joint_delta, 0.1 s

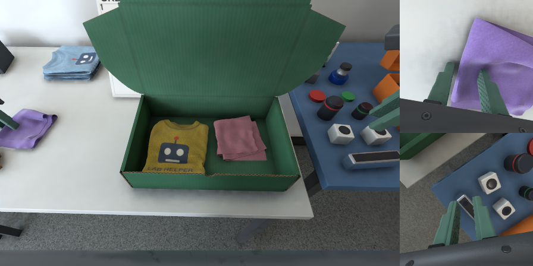R joints 148 72 -103 128 96 -89 -14, 427 -322 989, 20 1 -98, 92 -35 19, 19. L joints 107 58 -87 47 97 -81 -20, 562 577 795, 0 -12 -99, -14 -98 12, 33. Torso joints 368. Base. Head 0 54. Camera 201 0 1259, 58 0 -81, 0 -100 0

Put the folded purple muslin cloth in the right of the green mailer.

R500499500499500500500500 L497499500501500503501500
